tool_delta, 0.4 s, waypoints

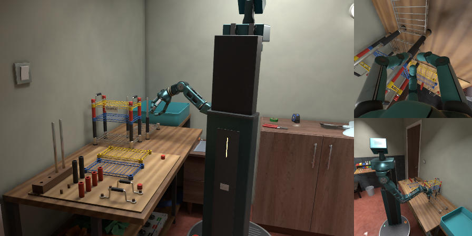R -137 429 1843, -58 80 -16, 61 30 -73, 26, tips 0 -20 153, 17 10 153, -21 12 153. Base. Camera 603, 0 24 97, 100 -2 0

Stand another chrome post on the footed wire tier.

R569478374486532526507t500497500i505502500m499500500 B500500500
